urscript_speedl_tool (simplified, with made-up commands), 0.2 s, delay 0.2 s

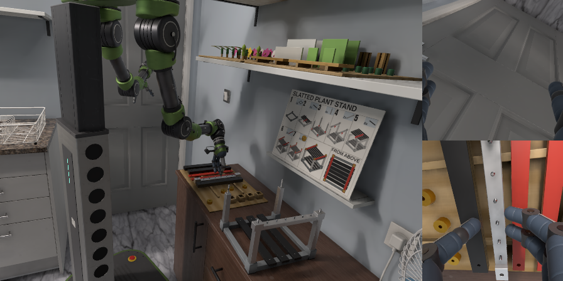R 92 600 1290, 4 99 -9, -40 10 91, 27, tips 0 -22 146, 12 22 146, -12 22 147. L -470 361 1948, 1 88 48, -74 33 -59, 126, tips 0 75 145, 12 -74 147, -12 -74 147. Base. Camera 1471, 3 32 95, 100 -8 0

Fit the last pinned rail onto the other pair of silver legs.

right: speedl(in_tool([0.000, 0.001, 0.002, 0.00, 0.00, 0.00]), a=5)
right: rq_move(200)
right: set_thumb([0.000, 0.000, 0.000])
right: set_index([0.000, 0.000, 0.000])
right: set_middle([0.000, 0.000, 0.000])
left: speedl(in_tool([0.000, 0.000, 0.000, 0.00, 0.00, 0.00]), a=5)
left: rq_move(0)
left: set_thumb([0.000, 0.000, 0.000])
left: set_index([0.000, 0.000, 0.000])
left: set_middle([0.000, 0.000, 0.000])
set_base([0.000, 0.000, 0.00])
